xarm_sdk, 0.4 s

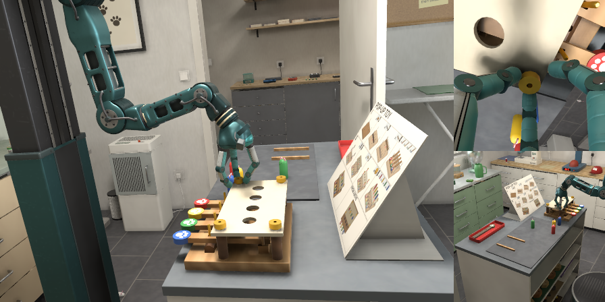R 446 -23 111, 0 1 -100, -98 19 0, 33, tips 0 -20 153, 29 17 154, -19 11 154. Base. Camera 612 -959 466, -19 94 -28, 98 17 -10
arm.set_servo_cartesian([446.3, -22.8, 110.5, -179.9, 0.5, -101.1])
arm.set_gripper_position(193)
arm.move_thumb(0.0, -19.7, 152.8)
arm.move_index(28.8, 16.6, 154.2)
arm.move_middle(-19.2, 11.1, 153.8)
base.move(0.0, 0.0, 0.0)

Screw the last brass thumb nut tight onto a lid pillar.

arm.set_servo_cartesian([449.8, -25.3, 109.2, -180.1, 0.2, -137.0])
arm.set_gripper_position(50)
arm.move_thumb(0.0, -11.6, 148.2)
arm.move_index(11.0, 5.7, 146.3)
arm.move_middle(-4.7, 2.6, 145.8)
